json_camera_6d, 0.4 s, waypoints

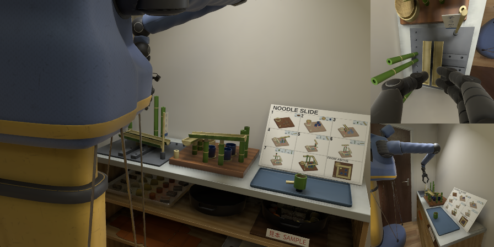R -190 -93 1556, 1 87 49, -44 44 -78, 16, tips 0 -20 176, 15 19 178, -15 19 178. Base. Camera 1341, 3 -97 -24
{"arm": {"position": [-0.190, -0.093, 1.556], "rotation": [0.899, 0.205, -0.387, -0.438, 0.440, -0.784], "gripper": 0.016, "thumb": [0.000, -0.020, 0.176], "index": [0.015, 0.019, 0.178], "middle": [-0.015, 0.019, 0.178]}, "base": [0.000, 0.000, 0.000]}

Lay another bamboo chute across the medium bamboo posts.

{"arm": {"position": [-0.202, 0.053, 1.593], "rotation": [0.900, 0.209, -0.383, -0.436, 0.443, -0.783], "gripper": 0.017, "thumb": [0.000, -0.020, 0.176], "index": [0.015, 0.019, 0.178], "middle": [-0.015, 0.019, 0.178]}, "base": [0.000, 0.000, 0.000]}
